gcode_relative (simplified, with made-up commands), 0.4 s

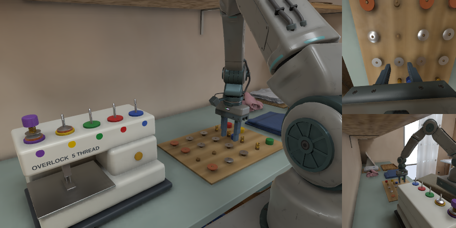R 479 -264 60, 1 1 -100, 100 8 1, 43. Base. Camera -44 329 418, 79 -51 -34, -55 -83 -2

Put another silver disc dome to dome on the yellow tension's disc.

G91 G1 X-0.5 Y0.1 Z-26.2
